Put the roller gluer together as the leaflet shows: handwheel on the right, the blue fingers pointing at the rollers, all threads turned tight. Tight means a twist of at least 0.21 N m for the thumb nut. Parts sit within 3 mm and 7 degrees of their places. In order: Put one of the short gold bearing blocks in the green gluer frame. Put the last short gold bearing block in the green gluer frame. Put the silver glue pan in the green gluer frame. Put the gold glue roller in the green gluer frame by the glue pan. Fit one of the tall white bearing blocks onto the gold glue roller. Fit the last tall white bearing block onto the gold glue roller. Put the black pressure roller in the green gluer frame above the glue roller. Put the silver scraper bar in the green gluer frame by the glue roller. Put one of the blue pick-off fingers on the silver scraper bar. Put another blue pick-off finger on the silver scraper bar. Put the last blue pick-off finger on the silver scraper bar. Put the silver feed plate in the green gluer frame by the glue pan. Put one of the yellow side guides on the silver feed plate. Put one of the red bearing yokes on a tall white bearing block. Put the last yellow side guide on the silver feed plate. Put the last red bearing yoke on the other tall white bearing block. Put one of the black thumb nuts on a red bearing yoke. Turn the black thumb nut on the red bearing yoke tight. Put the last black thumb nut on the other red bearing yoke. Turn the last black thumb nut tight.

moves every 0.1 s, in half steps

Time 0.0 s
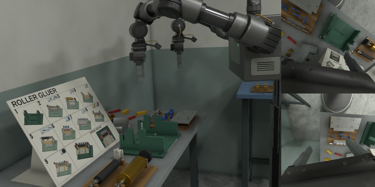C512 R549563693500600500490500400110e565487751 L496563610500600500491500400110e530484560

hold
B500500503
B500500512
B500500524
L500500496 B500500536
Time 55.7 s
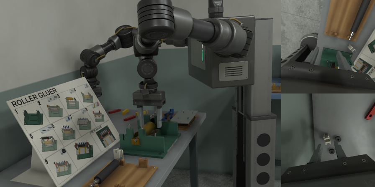C512 R426615675500600500600500491039e478518697 L502595531500600501407500538058e512499477

R499516502502498501500 L512502370497500501500e604516398
L514502375e608516410
L512502387e599518430
L510502405
L505500436
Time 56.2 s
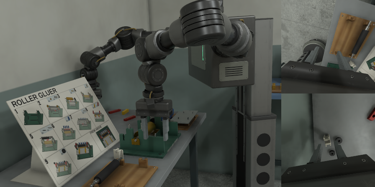C512 R426617675499600501600501492039e477519697 L505595500500600500407499538058e538504454

L502500460
L501500481
hold
hold
hold
hold
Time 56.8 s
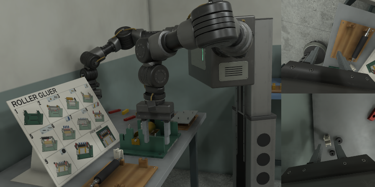C512 R426617675499600500600501492039e477519697 L505595494500600500407500538058e543505452

hold
hold
R498512499498502499500
R496524499
R498534499
R499536502
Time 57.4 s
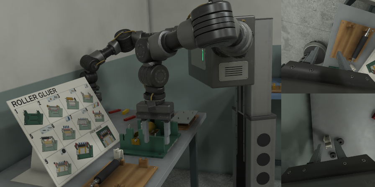C512 R426621675500600500600500491039e477523695 L505595494500600500407500538058e543505452

R499530502
R500522500
hold
R500504500
hold
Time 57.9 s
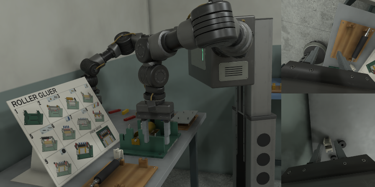C512 R425626675500600500600500491039e477526694 L505595494500600500407500538058e543505452

R500500500500500500471
hold
hold
hold
hold
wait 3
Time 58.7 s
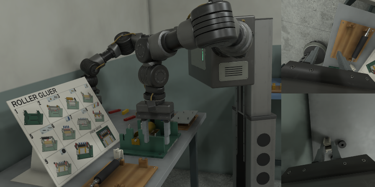C512 R425626675500600500600500491021e477526694 L505595494500600500407500538058e543505452

R502482501
R502462501
R501438498
R505420498500498500500
R515412488500494500500
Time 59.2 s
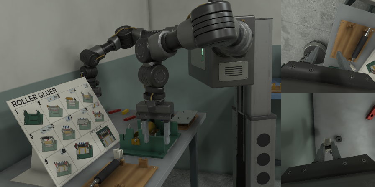C512 R426614675499600500600501492021e478518697 L505595494500600500407500538058e543505452

R529414479501488498500e513432518
R547428464501478498500
R564448454501472498500
R577468443498466499500
R582482439499462497500
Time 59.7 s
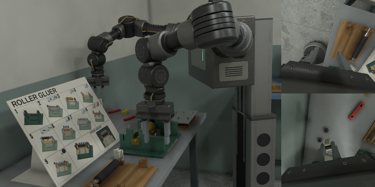C512 R439598664499600500599501513021e481504703 L505595494500600500407500538058e543505452

R591490434501460498500
R596490427501456498500
R599490424499456497500e495480474
R599490424499456497500
R601492424498456499500
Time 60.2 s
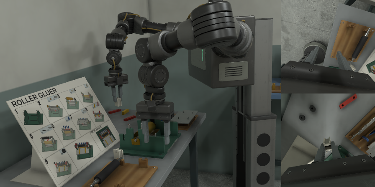C512 R467594643499600500584501553021e481500698 L505595494500600500407500538058e543505452

R597492427500456500500
R597490427501456498500
R598490426499456497500e486484416
R596492427499456497500e489482410
R589492433501460498500
